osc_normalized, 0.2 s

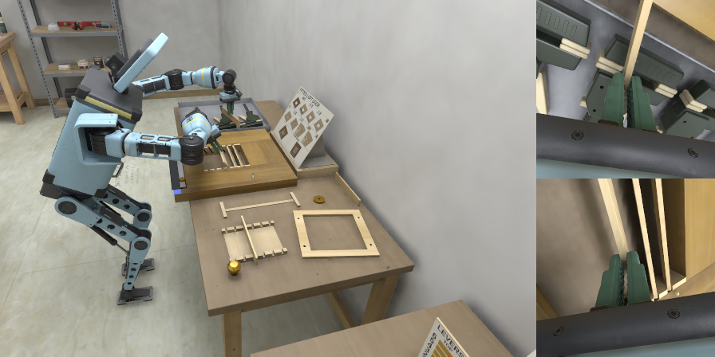R 541 -44 884, 50 1 -86, 86 1 50, 6. L 662 319 930, 0 -1 -100, -97 -25 0, 6. Base. Camera 339 -1577 1712, 24 80 -54, 96 -27 4

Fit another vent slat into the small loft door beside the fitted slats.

[0.008, 0.000, -0.014, -0.001, 0.010, 0.000, 1.00, 0.000, 0.000, 0.000, 0.000, 0.000, 0.000, 1.00, 0.000, 0.000, 0.000]
